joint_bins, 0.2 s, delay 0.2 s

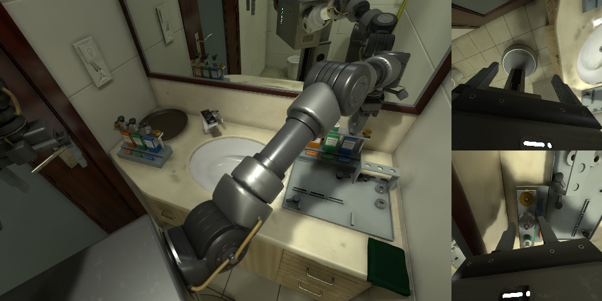R joints 162 60 99 46 30 70 -104, 175 -896 175, 0 0 -100, -73 68 0, 46. L joints 156 -3 -114 97 -49 62 -161, 387 -23 343, 0 0 -100, 0 -100 0, 110. Torso joints 611. Base. Camera -101 -212 690, 62 -33 -71, -54 -84 -9

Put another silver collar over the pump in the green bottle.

124 111 98 169 146 93 113 106 128 127 128 127 128 129 128 255 128 128 128 128
